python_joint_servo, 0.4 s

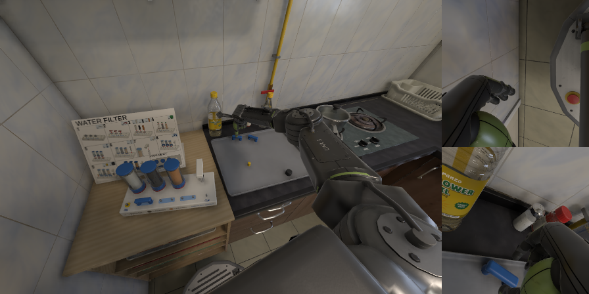R joints 81 37 -106 49 62 -48 65, 672 -408 887, 0 -2 -100, 83 -56 1, 23, tips 15 20 125, 15 74 125, 7 44 74, -10 40 66, -22 39 60. L joints 25 29 -123 62 57 -37 105, 28 256 495, -76 -24 -61, -39 -59 71, 96, tips 15 12 123, 21 -106 124, 4 -106 125, -13 -107 122, -28 -104 102. Torso joints 473. Base. Head -25 45. Camera 97 -35 1444, 64 -30 -71, -42 -91 0
right.servo_j([1.417, 0.640, -1.855, 0.851, 1.088, -0.833, 1.140])
right.gripper.move(0.023)
right.move_thumb(0.015, 0.020, 0.125)
right.move_index(0.015, 0.074, 0.125)
right.move_middle(0.007, 0.044, 0.074)
right.move_ring(-0.010, 0.040, 0.066)
right.move_little(-0.022, 0.039, 0.060)
left.servo_j([0.434, 0.506, -2.153, 1.075, 0.996, -0.641, 1.835])
left.gripper.move(0.096)
left.move_thumb(0.015, 0.012, 0.123)
left.move_index(0.021, -0.106, 0.124)
left.move_middle(0.004, -0.106, 0.125)
left.move_ring(-0.013, -0.107, 0.122)
left.move_little(-0.028, -0.104, 0.102)
torso.move(0.473)
base.move(0.000, 0.000, 0.000)
head.move(-0.436, 0.785)

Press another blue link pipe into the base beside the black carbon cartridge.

right.servo_j([1.380, 0.602, -1.847, 0.782, 1.080, -0.823, 1.179])
right.move_index(0.015, 0.073, 0.125)
right.move_little(-0.021, 0.039, 0.059)
head.move(-0.434, 0.785)
